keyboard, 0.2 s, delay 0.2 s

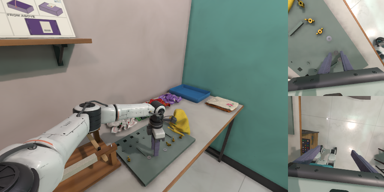R 356 195 27, 0 100 0, 66 0 -75, 128. L 59 562 536, -1 100 0, 21 0 -98, 35. Base. Head 49 24. Camera 610, 0 41 91, 100 0 0

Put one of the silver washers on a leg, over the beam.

L> f4 w1
